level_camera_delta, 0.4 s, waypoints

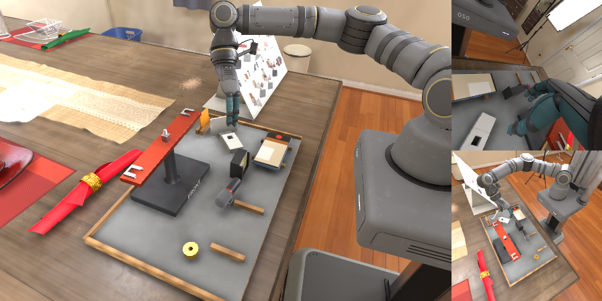R 18 372 589, -1 100 0, 9 0 -100, 60, tips 13 3 105, 18 76 106, 4 75 106. Base. Camera 515, 1 64 77, 100 -2 0

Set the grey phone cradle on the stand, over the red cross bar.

R510550538503470500521t500488499i500510499m500513499 B500500500
